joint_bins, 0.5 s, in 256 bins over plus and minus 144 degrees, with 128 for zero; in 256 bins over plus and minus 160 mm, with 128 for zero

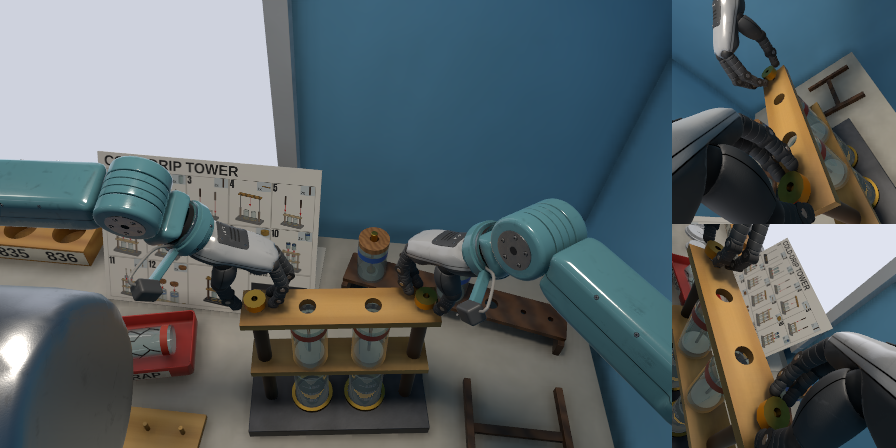R joints 125 77 -112 116 103 -56 -8, 442 -293 309, -1 0 -100, 70 71 0, 32, tips 14 22 124, 24 69 125, 6 69 125. L joints 102 19 -87 108 83 -59 24, 407 -67 309, 0 1 -100, -36 93 0, 33, tips 16 -23 124, 25 -70 125, 6 -70 125. Torso joints 333. Base. Camera 15 -220 894, 68 8 -73, 12 -99 1

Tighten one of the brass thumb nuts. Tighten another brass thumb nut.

119 114 135 105 152 103 70 68 128 132 128 128 124 128 128 125 128 132 116 126 130 114 100 187 66 128 123 128 127 131 128 128 132 128 126 128 128 128
